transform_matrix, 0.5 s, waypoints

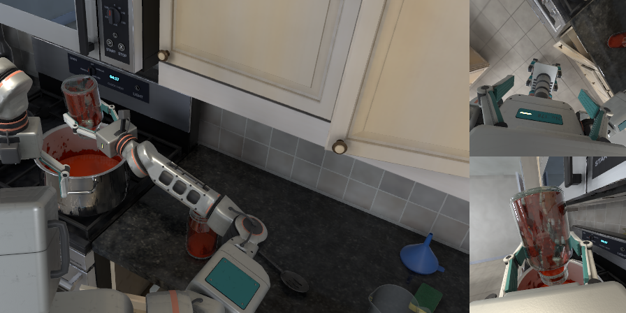R 781 -82 1294, 79 61 8, 61 -79 10, 95. L 343 11 1368, 0 0 -100, 0 -100 0, 144. Camera -500 -203 2115, 77 -20 -60, -18 -98 10
right matrix: -0.130 0.606 0.785 0.781 0.031 -0.789 0.614 -0.082 0.991 0.104 0.084 1.294; gripper: 0.095
left matrix: 1.000 -0.001 -0.001 0.343 -0.001 -1.000 0.000 0.011 -0.001 0.000 -1.000 1.368; gripper: 0.144

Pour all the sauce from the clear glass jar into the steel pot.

right matrix: -0.287 0.550 0.785 0.777 0.241 -0.751 0.614 -0.068 0.927 0.365 0.083 1.286; gripper: 0.075
left matrix: 1.000 0.000 0.000 0.342 0.000 -1.000 0.000 0.011 0.000 0.000 -1.000 1.368
